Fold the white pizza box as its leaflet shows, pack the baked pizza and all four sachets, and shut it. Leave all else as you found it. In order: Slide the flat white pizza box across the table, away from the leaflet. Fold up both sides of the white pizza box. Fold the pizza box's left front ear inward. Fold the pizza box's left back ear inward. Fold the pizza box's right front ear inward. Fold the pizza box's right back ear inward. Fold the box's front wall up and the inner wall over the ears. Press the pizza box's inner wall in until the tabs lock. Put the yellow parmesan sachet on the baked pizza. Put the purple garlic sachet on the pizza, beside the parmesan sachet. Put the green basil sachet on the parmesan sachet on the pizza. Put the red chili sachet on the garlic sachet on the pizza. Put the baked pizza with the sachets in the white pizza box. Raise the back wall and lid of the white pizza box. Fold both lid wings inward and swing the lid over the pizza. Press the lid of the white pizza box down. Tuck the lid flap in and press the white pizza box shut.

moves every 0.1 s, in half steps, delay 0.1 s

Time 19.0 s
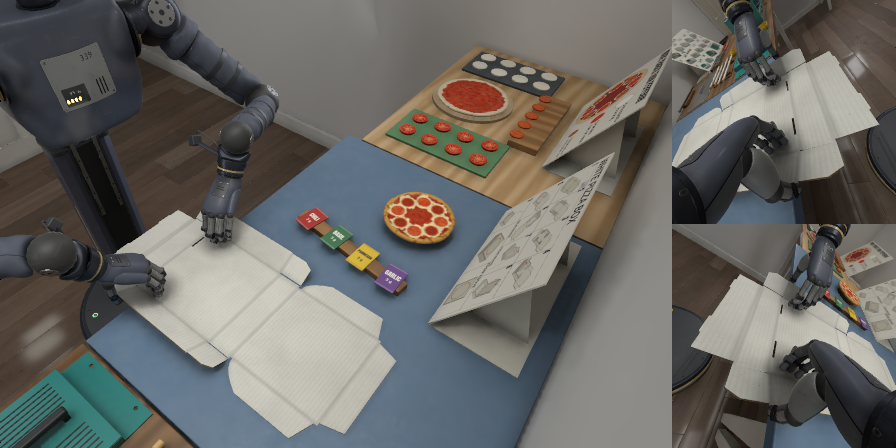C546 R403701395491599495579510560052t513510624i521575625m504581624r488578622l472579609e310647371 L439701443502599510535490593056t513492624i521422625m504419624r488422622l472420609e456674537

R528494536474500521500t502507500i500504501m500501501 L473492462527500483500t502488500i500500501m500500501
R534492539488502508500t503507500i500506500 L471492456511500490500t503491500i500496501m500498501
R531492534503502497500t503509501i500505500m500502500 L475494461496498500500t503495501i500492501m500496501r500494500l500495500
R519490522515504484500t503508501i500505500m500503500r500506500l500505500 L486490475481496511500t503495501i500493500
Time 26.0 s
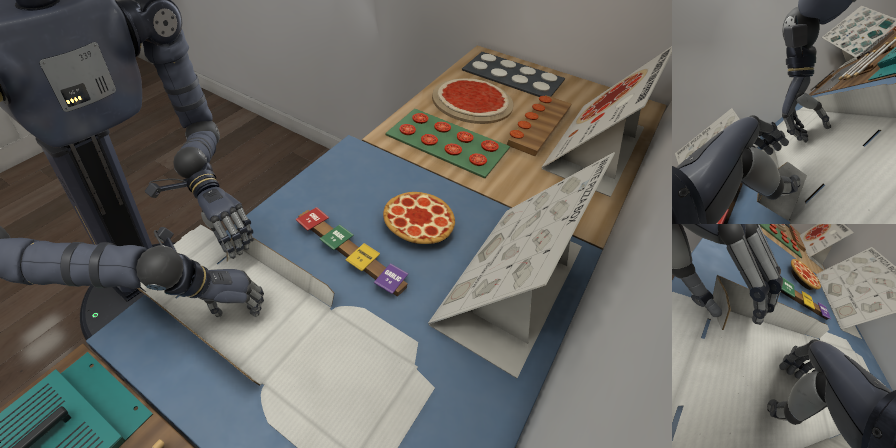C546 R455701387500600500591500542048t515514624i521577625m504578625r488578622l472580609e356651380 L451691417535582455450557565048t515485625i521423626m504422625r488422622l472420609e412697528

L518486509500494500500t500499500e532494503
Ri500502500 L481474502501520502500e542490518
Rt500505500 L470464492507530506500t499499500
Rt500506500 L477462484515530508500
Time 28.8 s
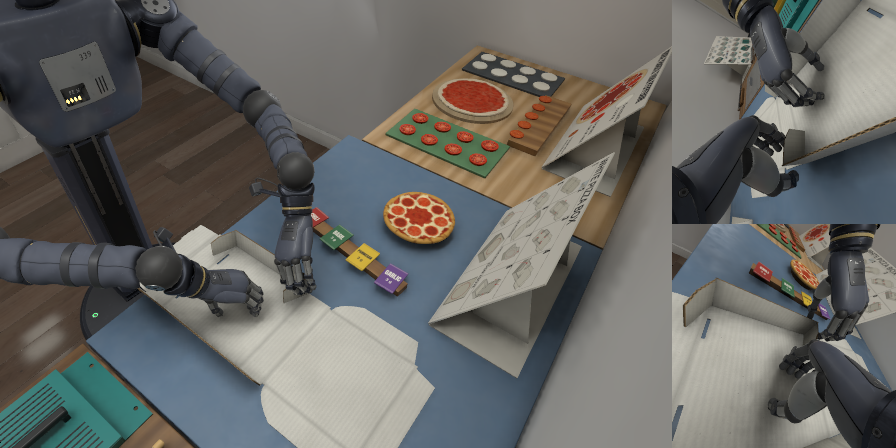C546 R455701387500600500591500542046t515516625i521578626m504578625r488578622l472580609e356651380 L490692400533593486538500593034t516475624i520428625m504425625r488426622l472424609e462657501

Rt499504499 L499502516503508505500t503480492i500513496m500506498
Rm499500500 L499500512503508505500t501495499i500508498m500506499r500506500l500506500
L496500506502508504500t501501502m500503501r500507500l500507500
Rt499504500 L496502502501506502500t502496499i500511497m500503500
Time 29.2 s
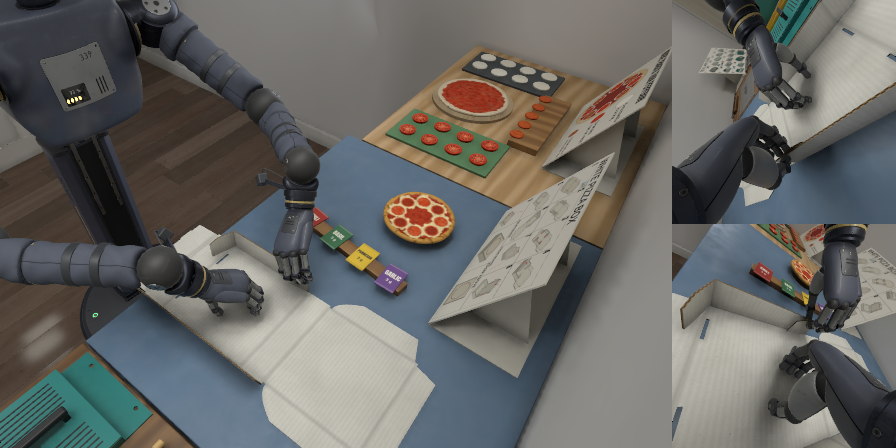C546 R455701387500600500590500543046t515516624i521577625m504577625r488578622l472580609e356651380 L488692404528595486545500589004t516456619i521438623m504436623r488432622l472430610e463658504

Ri499501500 L497504497503506501500t503488494i500511496m500503499
Rm500501500 L497506497503508503500t504482491i499511496m500503499
L494506496502508504500t505479489i499513495m500504499
L494506496502508504500t505479489i499515494
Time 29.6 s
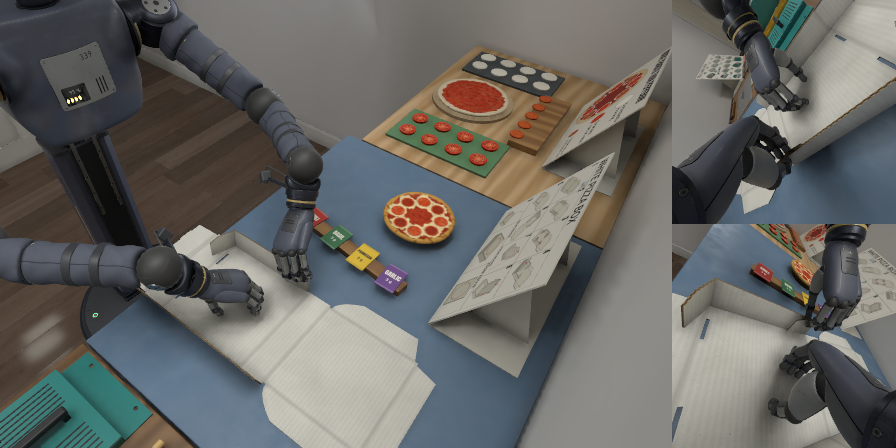C546 R455701387500600500590500543046t515516624i521578625m503577625r488578622l472580609e356651380 L488692404527595485549500587003t515457620i521440623m504439622r488437622l472435610e463657503

Rt499503500 L494506496503508501500t506477488i500520492m500508498r500503500l500503500
L493508494503508501500r500505500l500505500
Rm501501500 L491508495503508503500t506476488i499521492m500509497
L489510496503508503500t506474487r500503500l501504500
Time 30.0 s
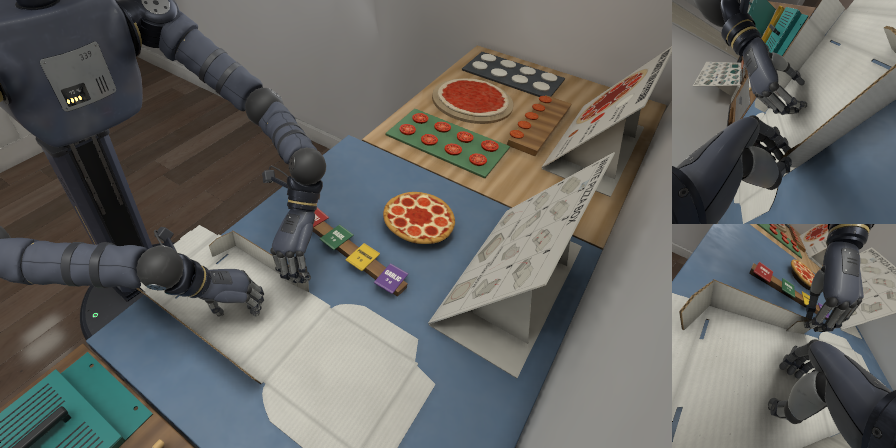C546 R455701387500600500590500543046t515516624i521578625m503578625r488578622l472580609e356651380 L487692404525596484554500584001t515457620i522441624m504441623r488440622l472438610e462656502

Rm501501501 Lr500502500
Rm500500501
Rt500503500 Lt508472485
hold
L496510495
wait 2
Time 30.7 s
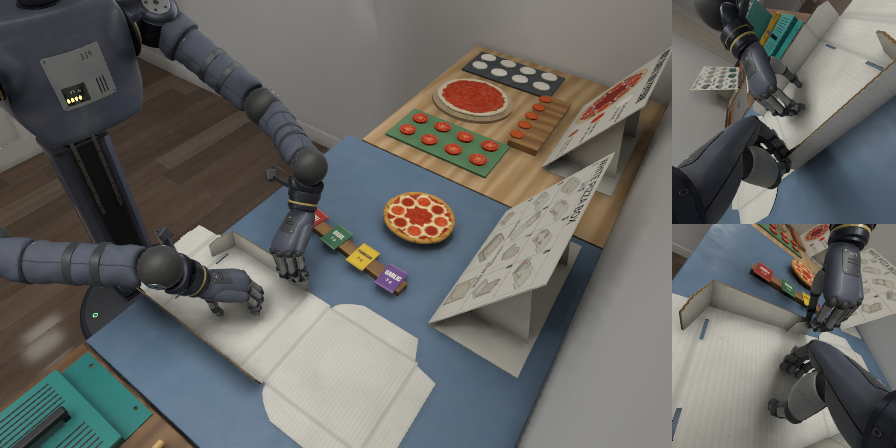C546 R455701387500600500590500543047t515516624i521578625m504578625r488578622l472580609e356651380 L486692404523596484557500582001t513458621i518442624m503442623r488444622l473442610e462656501

Rm499500500
Lt507479490i503516493m501505497
Ri500501501 L496510495t502493497i501505498m500502499
L497510497t500501500i499499500m500499500r500499500l500499500
Lt500501500i499498500m500498500r500498500l500498500
Ri500501500 L500510500i499499500
Lm499500500
L504502500t501504500i499496500m500497500r500494500l500494500
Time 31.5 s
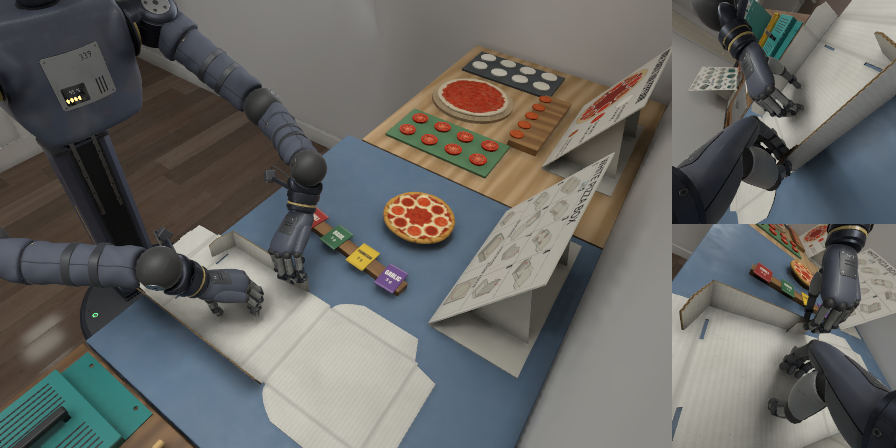C546 R455701387501600500591499543046t515517624i521578626m503578625r488578622l472580609e356651380 L486693404523596484557500582007t512462622i517440624m504441623r488442622l473440610e462656501

L504496498t502518502i500483501m500487502r500487500l499485500
Rt499502500m501500500 L503488497t503526502i502477500m501483502r500482500l500482500
L503484497t503523501i504484500l500486499
Rt499501500 L501486497t501509500i503497500r500492500
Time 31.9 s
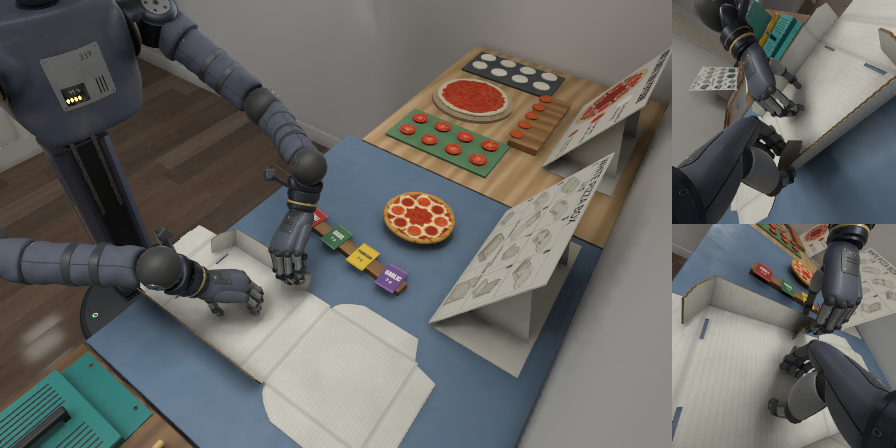C546 R455701387500600500591500542046t515517624i521578626m504578625r488578622l472580609e356651380 L486691404523596484557500582036t514477624i517425625m503429625r488429622l472426610e463655501

L501486497t500499500i503503500m500498500
L503486497i501504501r500499500
L503486497m500499500
L501486497i500501500
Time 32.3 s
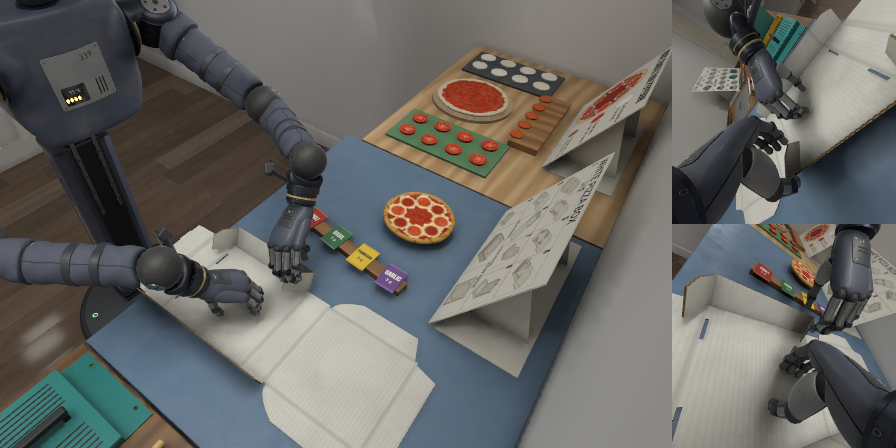C546 R455701387500600500591500542046t515516624i521578626m504578625r488578622l472580609e356651380 L486688404523596484557500582048t515485624i521421625m504423625r488422622l472420609e463654501

R497518497 L500484496
R494512496t499501500i501500500 L497486495502496504500
R481490493 L481488491505482511500
R467464491t499500500i500499500 L464492490507468519500
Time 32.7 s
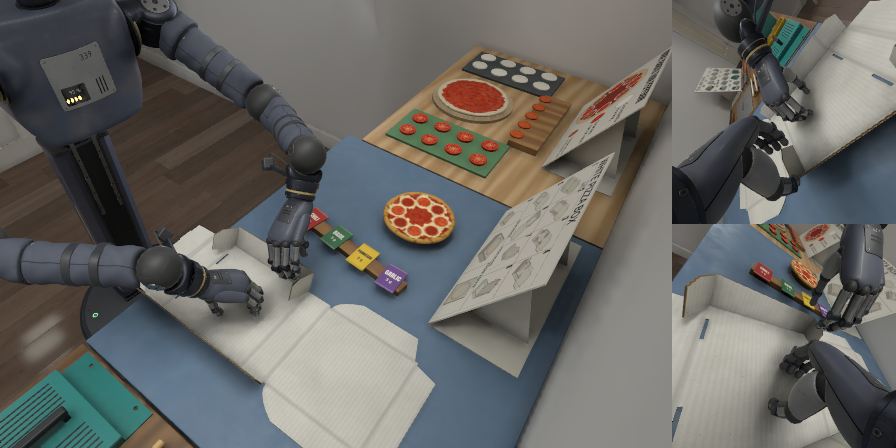C546 R455701387500600500591500542046t515517624i521579626m504578625r488578622l472580609e356651379 L485684403522596485556500583047t515484624i521422625m504422625r488422622l472420609e464653500

R458436491t500499500 L453496489508460523500
R454428491 L449498490509456524500
R446438492501506493500t501499500 L452502491508460523500
R438452494503514483500 L461510492507468519500
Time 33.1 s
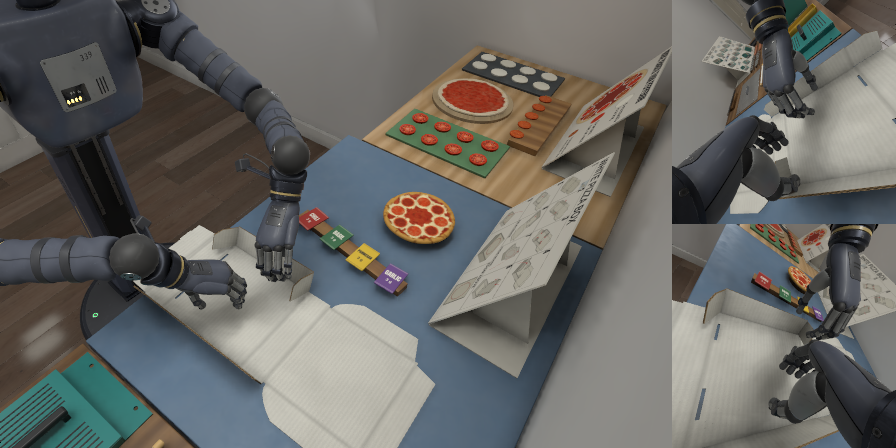C546 R447690385500600500591500542046t514517624i521578626m504578625r488578622l472580609e347647374 L476683401509599496530501595047t515484624i521422625m504422625r488422622l472420609e462655499

R426476497507524472500 L471516496505482511500
R419496500508530465500 L479518499
R416506504508534461500 L485518500
R419506507508534461500 L487518500500500500500
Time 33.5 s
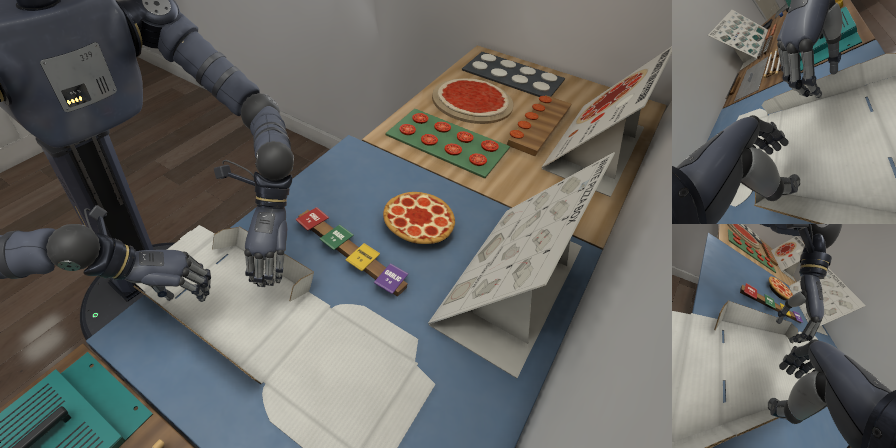C546 R432684384520598502594480526046t515516624i521578626m504578625r488578622l472580609e321649371 L469686400501600500515500599047t515484624i521422625m504422625r488422622l472420609e460658498

R424506507507532464500e372496528 L489518501
R430506506506528464500e388494534 L489518501
R444520513505522469500e414520547 L491534500
R463544519506518475500e441558563 L494556501
